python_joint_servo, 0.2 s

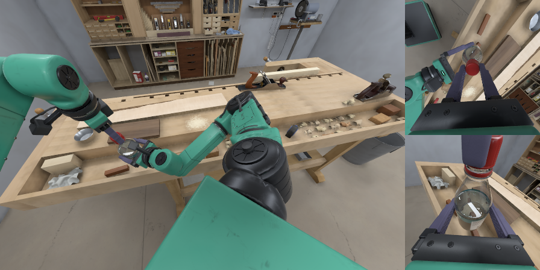R joints 59 70 -106 127 -30 -59 -82, 508 -173 1039, 94 6 -35, 13 -97 19, 71. L joints 88 -11 -60 50 -116 98 139, 481 -155 1150, 18 -16 -97, 98 -9 20, 33. Torso joints 854. Camera 96 -68 1483, 35 -55 -76, -84 -54 0
right.servo_j([1.034, 1.227, -1.845, 2.215, -0.530, -1.026, -1.423])
right.gripper.move(0.071)
left.servo_j([1.541, -0.197, -1.050, 0.864, -2.017, 1.703, 2.427])
left.gripper.move(0.033)
torso.move(0.854)

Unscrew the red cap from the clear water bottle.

right.servo_j([1.034, 1.228, -1.845, 2.217, -0.532, -1.028, -1.422])
right.gripper.move(0.062)
left.servo_j([1.548, -0.203, -1.040, 0.861, -2.024, 1.717, 2.598])
left.gripper.move(0.024)
